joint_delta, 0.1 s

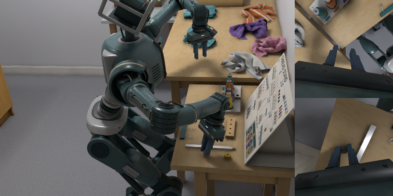R joints 108 65 -122 122 -84 88 26, 319 -309 27, -26 -13 -96, -45 89 0, 20. L joints 119 53 -93 129 116 -95 17, 317 180 199, 0 0 -100, -86 -51 0, 33. Torso joints 243. Base. Camera 290 -1539 1021, -12 85 -52, 99 8 -9

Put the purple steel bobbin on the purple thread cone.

R499435532488543503546494 B500500500
